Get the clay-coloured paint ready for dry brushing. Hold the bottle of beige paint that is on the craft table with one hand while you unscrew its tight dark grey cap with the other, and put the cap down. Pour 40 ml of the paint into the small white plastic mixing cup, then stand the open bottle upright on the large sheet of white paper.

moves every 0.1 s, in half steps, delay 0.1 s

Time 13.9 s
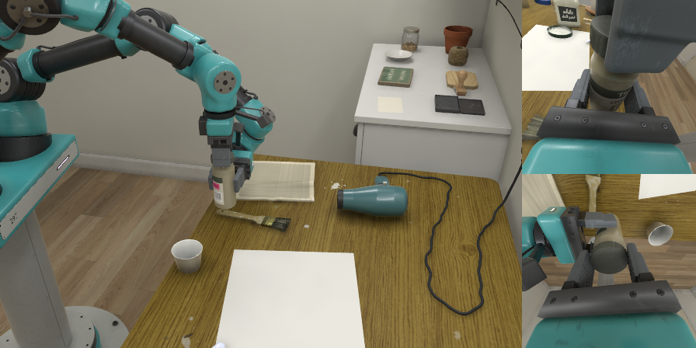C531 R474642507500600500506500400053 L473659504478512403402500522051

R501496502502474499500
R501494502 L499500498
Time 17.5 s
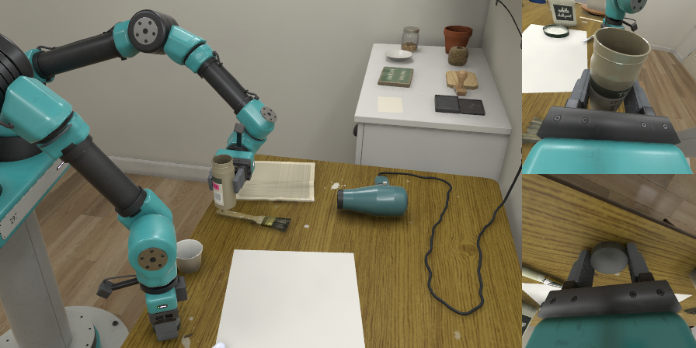C531 R450691426500600500471500596053 L473659503476512404403500524051

hold
R500500500500500500519
hold
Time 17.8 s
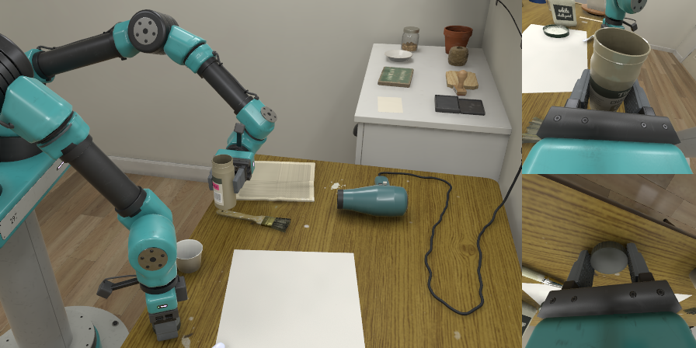C531 R450691426500600500471500596054 L473659503476512404403500524051

hold
hold
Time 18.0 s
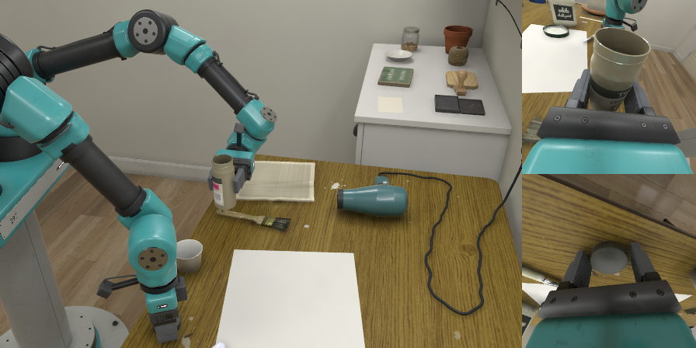C531 R450691426500600500471500596068 L473659503476512404403500524051

hold
hold
R500486500
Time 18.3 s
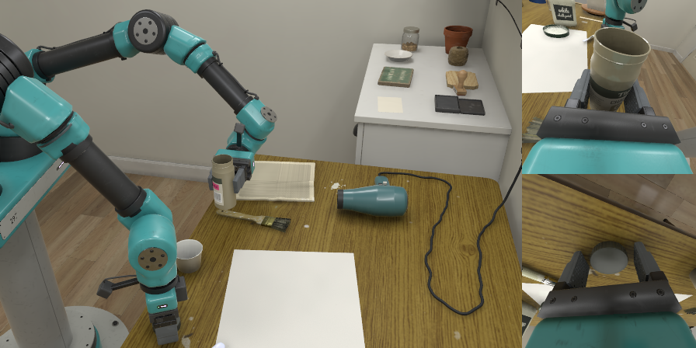C531 R450691426500600500471500596072 L473659503476512404403500524051

R500462500
R496444505504510502503 L500498497499498498500
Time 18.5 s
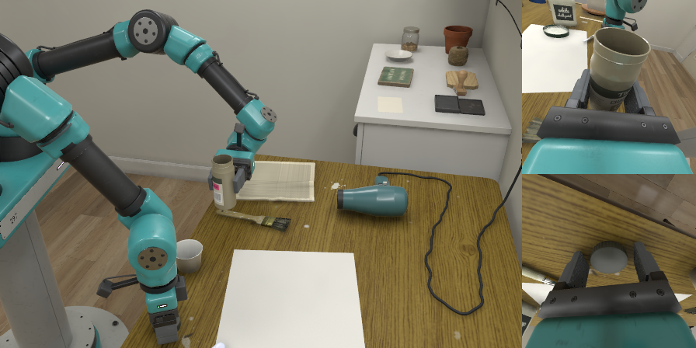C531 R450690426500600500471500596072 L473659503476512404403500524051

R493434515513530508500 L500500493501494494500
R490440524521548512500 L499500488502490489500
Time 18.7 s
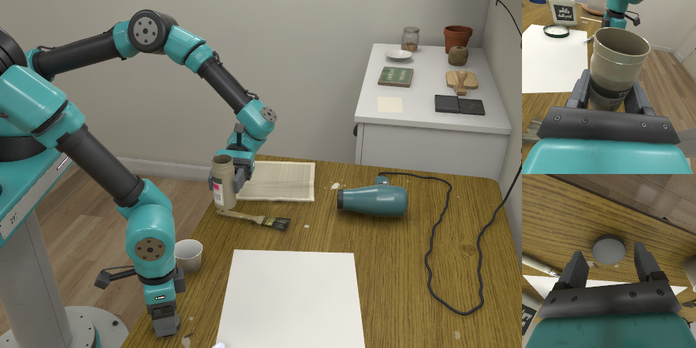C531 R450684426500600501474499597075 L473659503476512404403501524051

R488456531527558513500 L500500483503488483500
R487470534529564516503 L501498477504484478500
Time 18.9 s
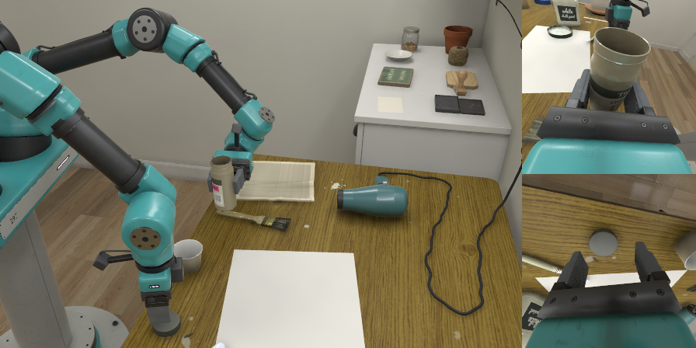C531 R449677429497600509492491599075 L473659502480514403402504520051

R490476534529566516500 L500498473504480475500
R489480533531566515500 L497500472504480475500
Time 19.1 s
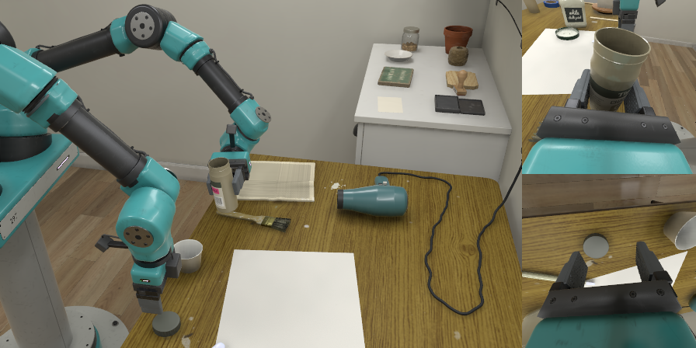C531 R447673433495597524523478595078 L473659498490517402402515513051

R489484533532566517500 L498498474503480473500
R491484531533564518505 L500498473503480473500
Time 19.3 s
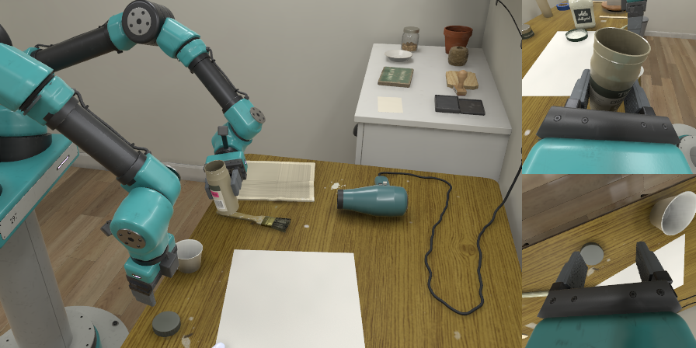C531 R446670437497593536547470583078 L473659495499519402403524505051

R491484531531562519500 L500498473504480475500
R491486531531562519500 L500498473504480475500
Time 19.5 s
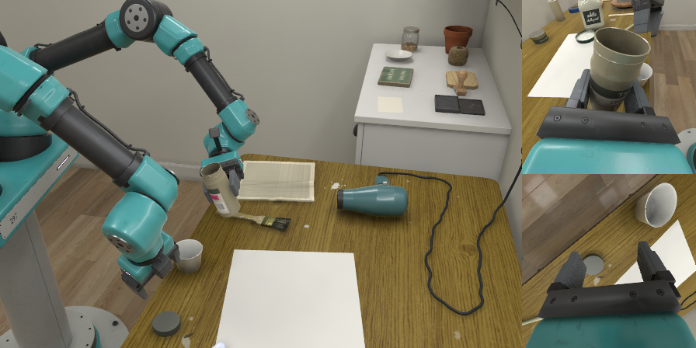C531 R445669440500590544563466570083 L473659493507520402405532500051

R492486530533562518500 L500498476503480473500
R493484527535560517504 L498498474503480473500
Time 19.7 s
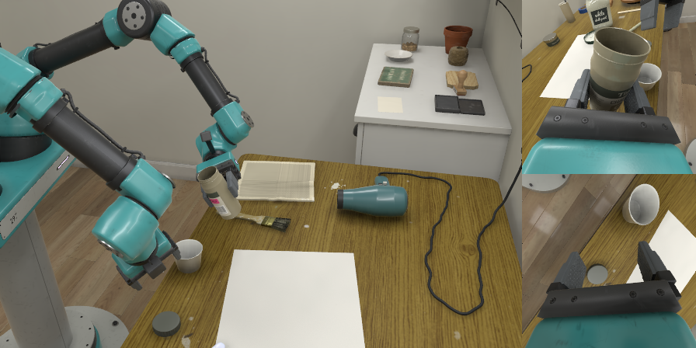C531 R444667444507582556583464542083 L473659489519520404410543492051

R493482527535556517500 L498496474501480474500
R493482527537556517500 L498496474503480473500
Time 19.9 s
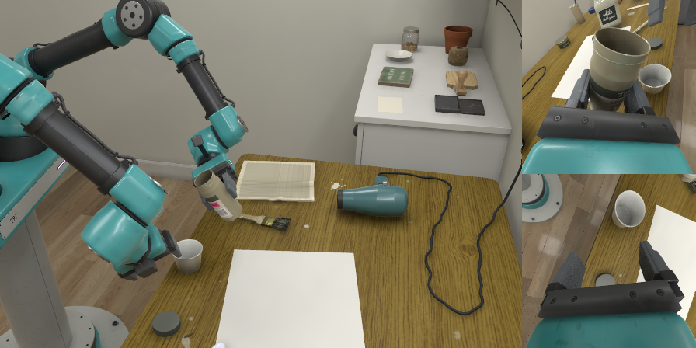C531 R443666446513577562591465524087 L473659487526519405414550487051

R494484526537556517500 L500498476503480473500
R495484524537554517505 L498496474503480473500
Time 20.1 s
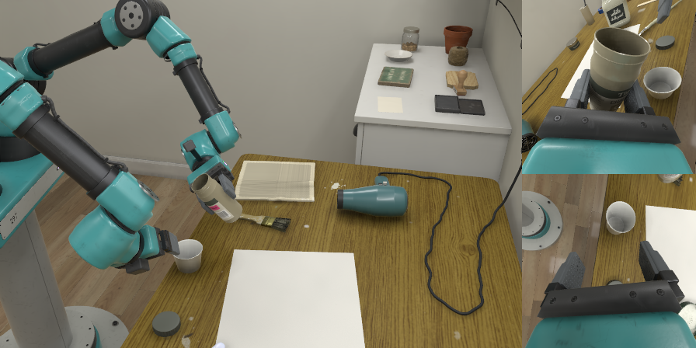C531 R442663450525567569596472493087 L473658483537517409423561480051

R495484524538552515500 L500496476504480475500
R494484522537550513500 L498498477504482475500
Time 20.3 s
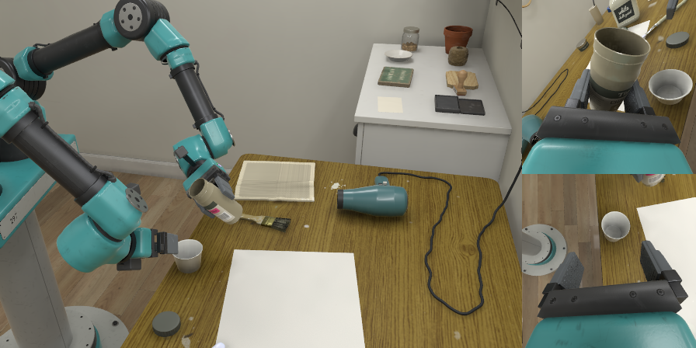C531 R442662453536560572593480470092 L473658481545514412431568475051

R496486518534544513500 L500498480502484479500
R497490512526532508500 L499498486501488484500
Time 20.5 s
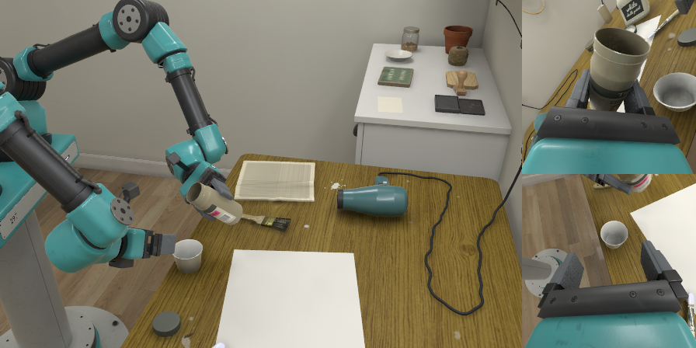C531 R441660455544553572588488455092 L473658479551512415437573473051

R496494508516522505500 L500498490502492489500
R497496507510512503500 L498498494501494492500
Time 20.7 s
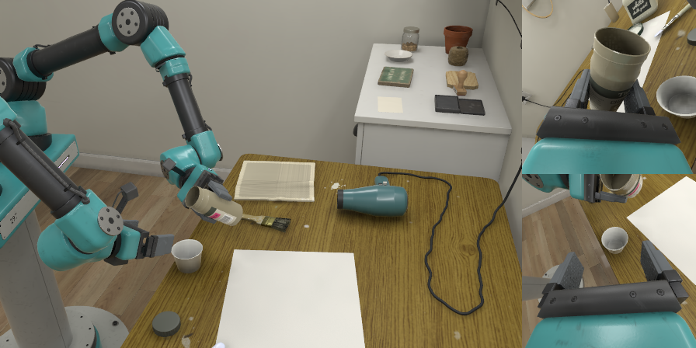C531 R441659457553547571581497441092 L473658477556509418444577470051

hold
L500500500
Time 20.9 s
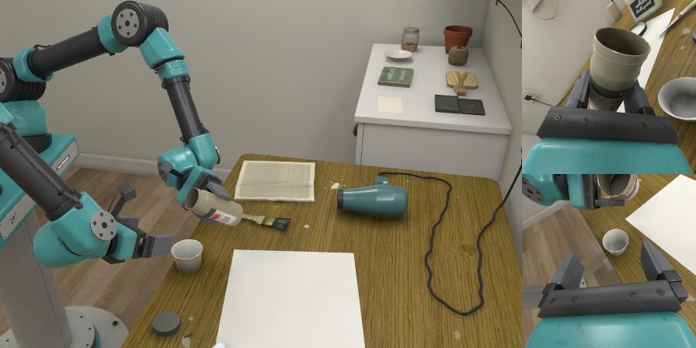C531 R441659457555546570579500438092 L472658476558508419447579469051

R500500500500500500500
hold
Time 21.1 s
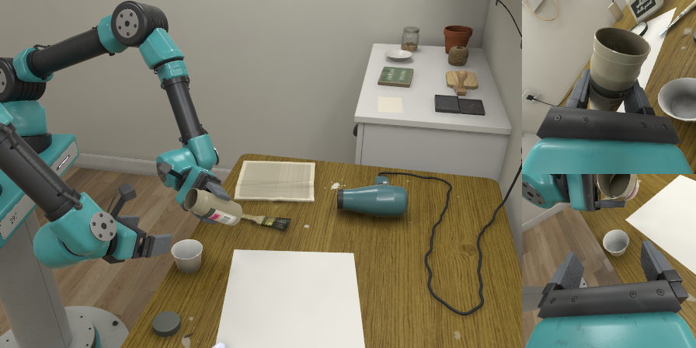C531 R441659457555546570579500438092 L472658476558508419447579469051

hold
hold
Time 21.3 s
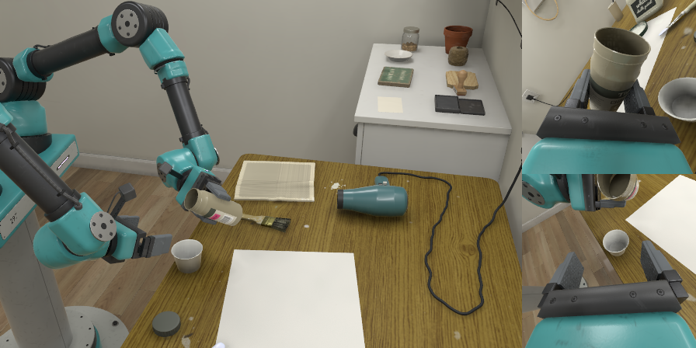C531 R441659457555546570579500438092 L473658476558508419447579469051

hold
hold
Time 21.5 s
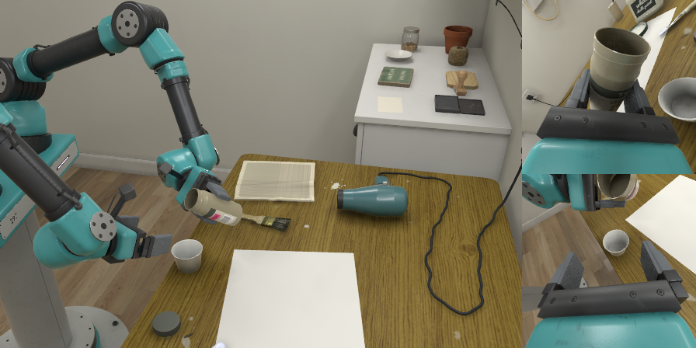C531 R441659457555546570579500438092 L473658476558508419447579469051

hold
hold
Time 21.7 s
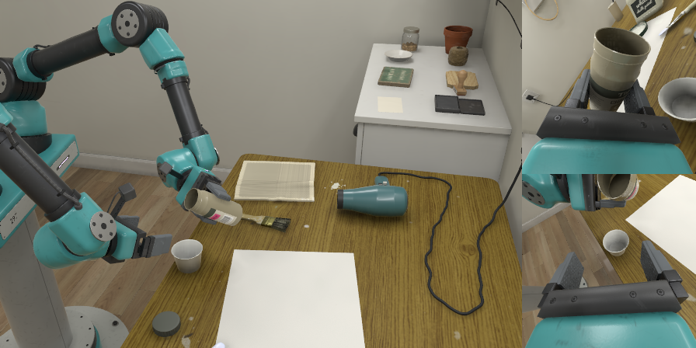C531 R441659457555546570579500438092 L473658476558508419447579469051

hold
L499506498502500496500
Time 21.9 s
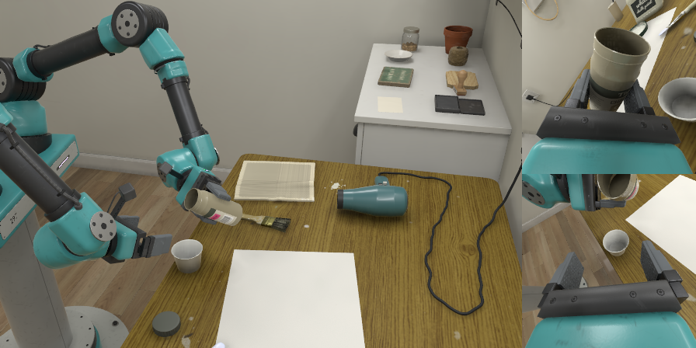C531 R441659457555546570579500438092 L473658476558508419447579469051

L497512500504500492500
L497520500508500487500
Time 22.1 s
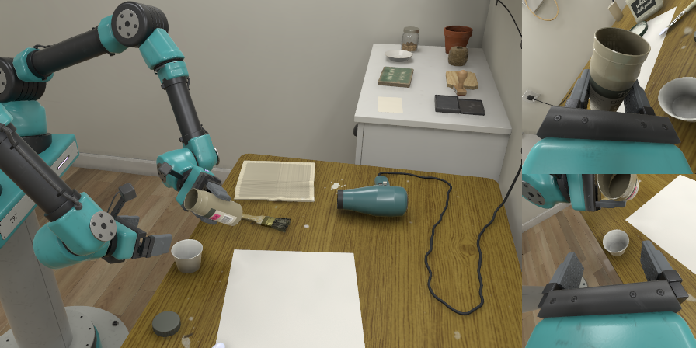C531 R441659457555546570579500438092 L472659476558507419448580470051

L497524500512500482500
L497528500512500476500
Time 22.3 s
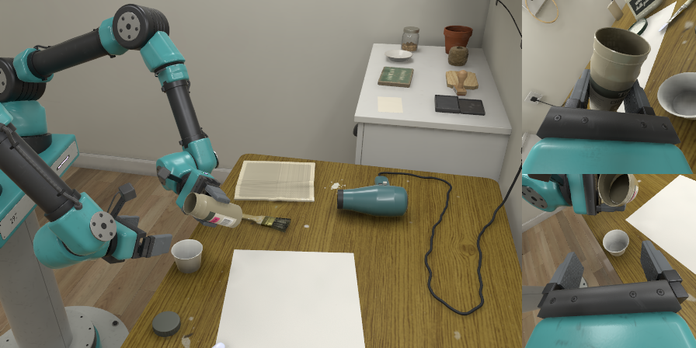C531 R441659457555546570579500438092 L472661476558507419453584473051

L498526501514500475500
L501518502512500476500
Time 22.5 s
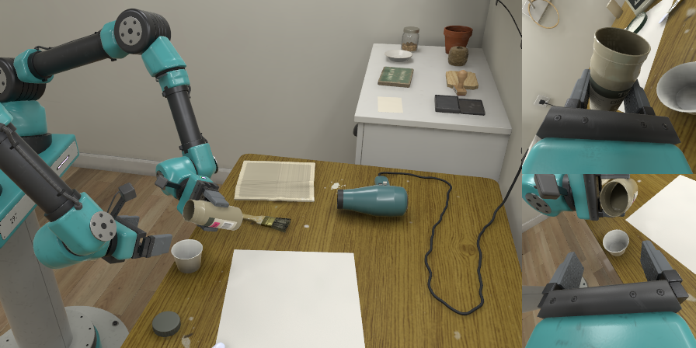C531 R441659457555546570579500438092 L472664476559505419461589478051

L501512502512500479500
L500506500508500484500
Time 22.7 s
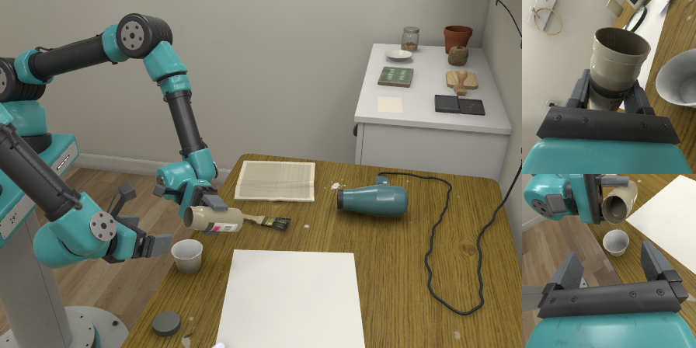C531 R441659457555546570579500438092 L472666476559504420469593482051

L500500500506500488500
L500500500
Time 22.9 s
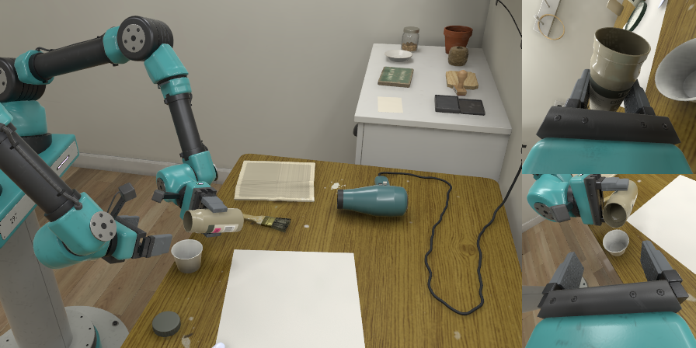C531 R441659457555546570579500438092 L472667476560503420473595484051

L500500500502500499500
hold
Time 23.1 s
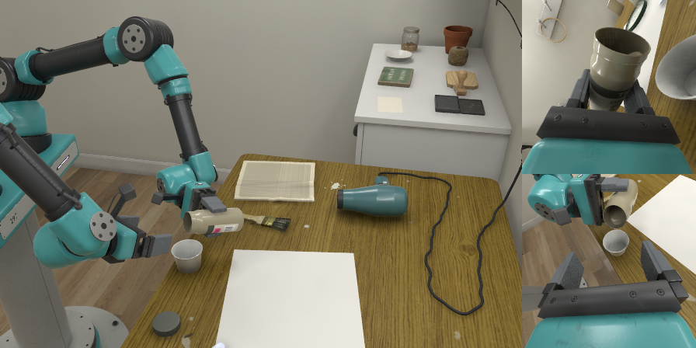C531 R441659457555546570579500438092 L472667476560503420476596486051

hold
hold
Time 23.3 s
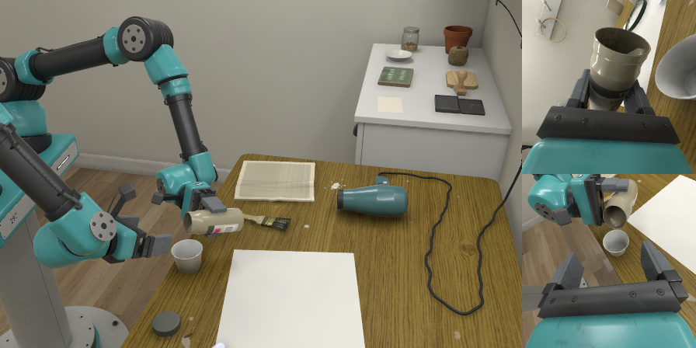C531 R441659457555546570579500438092 L472667476560503420476596486051

L500498500502500496500
L500498500503500493500
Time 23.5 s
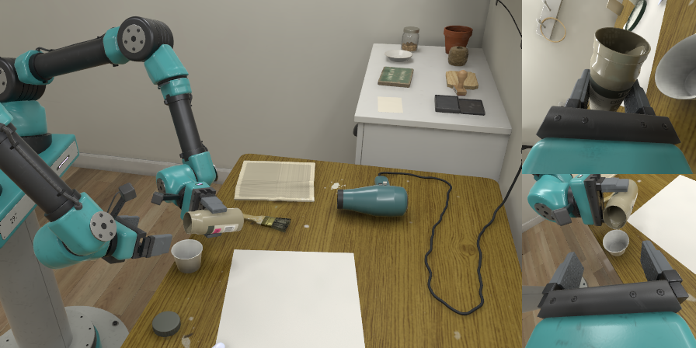C531 R441659457555546570579500438092 L472667476560503420476596486051

L500498500504500495500
L500500500504500495500
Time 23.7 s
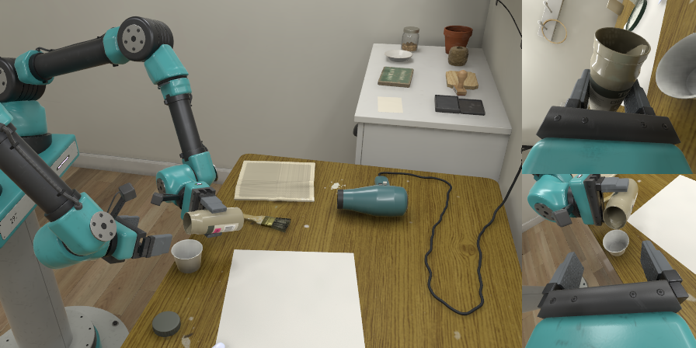C531 R441659457555546570579500438092 L472667476560503420478597487051

hold
hold
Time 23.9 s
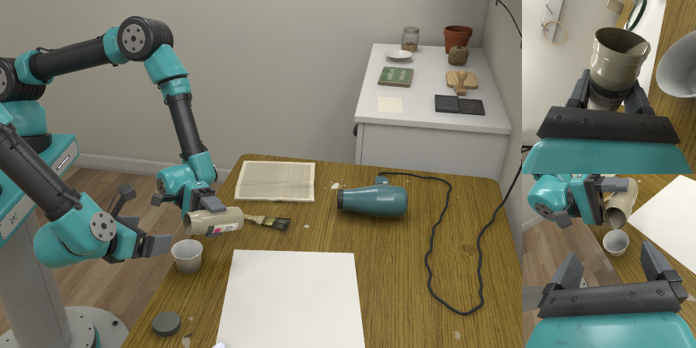C531 R441659457555546570579500438092 L472667476560503420480597489051

L500498500
hold
